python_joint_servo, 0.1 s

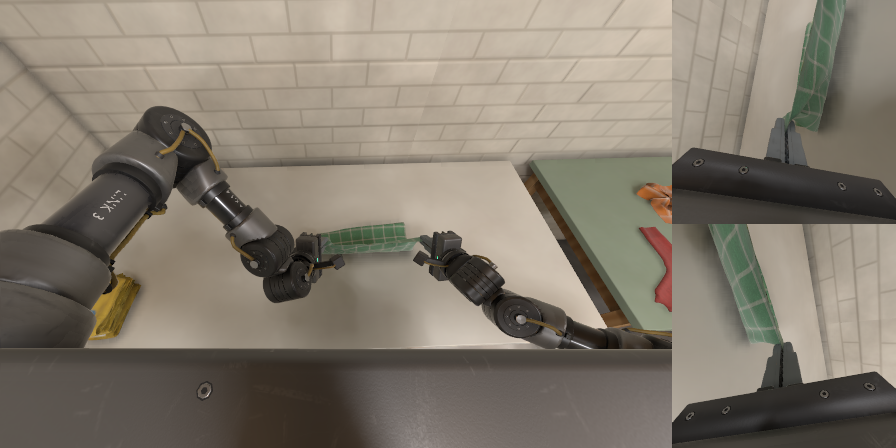R joints 10 50 -60 128 26 -57 -45, 456 -247 966, 78 16 -61, 61 1 79, 2. L joints 82 5 -141 121 -12 -85 67, 450 35 967, 76 -29 -59, -61 -1 -79, 2. Torso joints 890. Base. Head 0 57. Camera 120 -2 1572, 54 0 -84, 0 -100 0
right.servo_j([0.169, 0.876, -1.044, 2.240, 0.456, -0.988, -0.786])
right.gripper.move(0.002)
left.servo_j([1.424, 0.085, -2.454, 2.112, -0.209, -1.479, 1.167])
left.gripper.move(0.002)
torso.move(0.890)
base.move(0.000, 0.000, 0.000)
head.move(0.002, 0.999)

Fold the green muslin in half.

right.servo_j([0.102, 0.863, -1.040, 2.227, 0.508, -0.948, -0.848])
right.gripper.move(0.000)
left.servo_j([1.379, 0.057, -2.456, 2.100, -0.309, -1.504, 1.272])
left.gripper.move(0.000)
torso.move(0.888)
